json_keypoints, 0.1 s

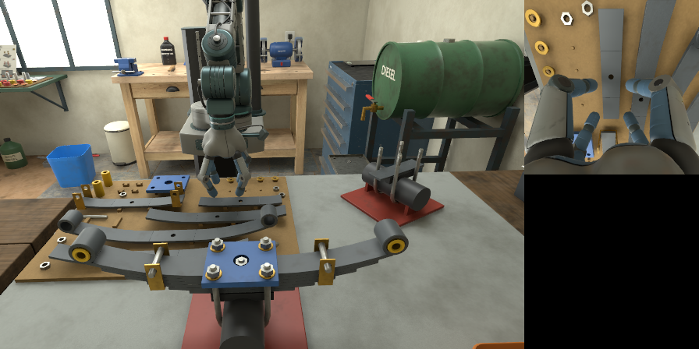R 485 86 76, 0 0 -100, 70 -71 0, 71, tips 0 -45 157, 45 0 158, 0 45 158, -45 0 157. Base. Camera 1218 165 487, -89 2 -46, 3 100 -2
{"arm": {"points": [485.2, 86.1, 196.4, 452.9, 118.3, 76.5, 516.7, 53.8, 76.3], "thumb": [0.0, -44.9, 157.4], "index": [44.9, 0.0, 157.6], "middle": [0.0, 44.9, 157.7], "ring": [-45.0, 0.0, 157.5]}, "base": [0.0, 0.0, 0.000]}

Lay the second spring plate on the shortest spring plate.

{"arm": {"points": [484.8, 86.6, 196.8, 453.2, 118.8, 76.7, 516.7, 53.9, 76.9], "thumb": [0.0, -45.2, 157.9], "index": [45.3, 0.0, 157.6], "middle": [0.0, 45.1, 157.8], "ring": [-45.4, 0.0, 157.7]}}
